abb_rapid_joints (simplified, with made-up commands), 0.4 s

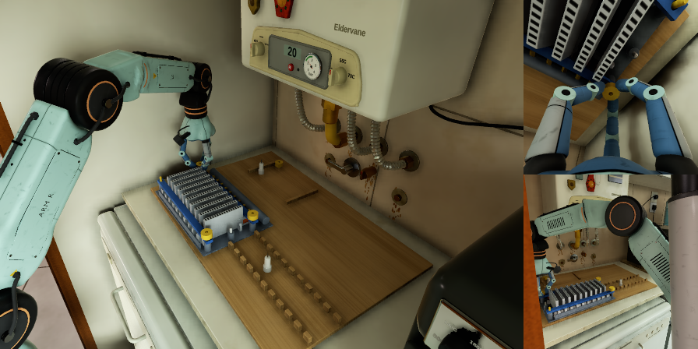R joints -32 27 69 -7 73 -59, 492 295 65, 0 0 -100, -4 100 0, 20, tips 0 -18 146, 17 6 146, -13 12 146. Torso joints 105. Base. Camera 119 -526 580, 50 69 -53, 82 -58 1
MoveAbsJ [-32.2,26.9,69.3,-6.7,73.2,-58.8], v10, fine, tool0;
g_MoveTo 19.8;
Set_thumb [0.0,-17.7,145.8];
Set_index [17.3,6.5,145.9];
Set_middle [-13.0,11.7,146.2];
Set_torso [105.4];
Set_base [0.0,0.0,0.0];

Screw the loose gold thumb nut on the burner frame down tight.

MoveAbsJ [-32.2,26.8,69.3,-6.7,73.3,-58.5], v10, fine, tool0;
g_MoveTo 30.0;
Set_thumb [0.0,-23.5,146.1];
Set_index [20.4,9.2,146.3];
Set_middle [-16.9,13.6,146.5];
Set_base [-0.1,-0.1,0.0];
